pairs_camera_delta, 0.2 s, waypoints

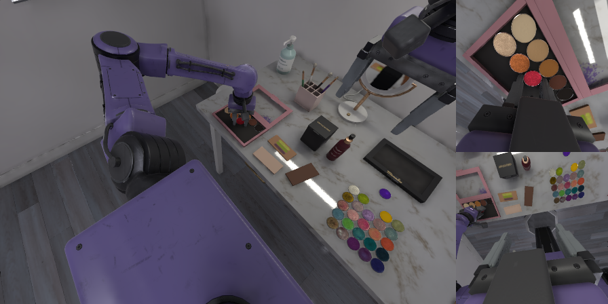R 243 -78 305, 0 49 87, 62 68 -39, 94. L 50 -125 742, 0 49 87, 99 11 -6, 35. Camera 599, 0 -49 -87

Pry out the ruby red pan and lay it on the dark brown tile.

R: position x=+0 y=+0 z=+0 | L: position x=+0 y=+0 z=-1 rotation rx=+0.2 ry=-1.3 rz=+0.7 grip=-6
